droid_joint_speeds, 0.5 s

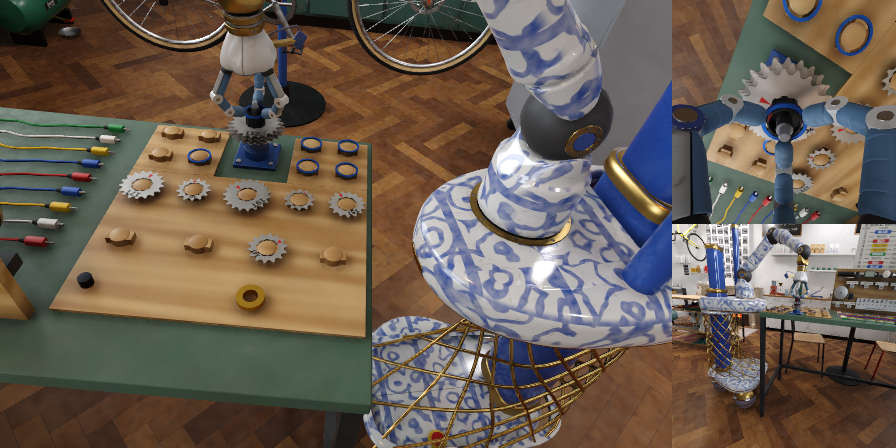R joints 0 36 -39 95 22 60 -124, 476 -232 959, -6 -2 -100, 19 98 -3, 36, tips 0 -26 132, 22 14 133, -22 13 133. Torso joints 530. Base. Camera 460 484 1401, -15 -69 -71, -99 13 8

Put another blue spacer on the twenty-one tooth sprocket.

[0.07, 0.00, 0.07, 0.09, 0.09, -0.14, -0.09, 0.85, 0.000, 0.000, 0.000, 0.000, 0.000, 0.000, 0.000, 0.000, 0.000, 0.000, 0.000, 0.000, 0.000]
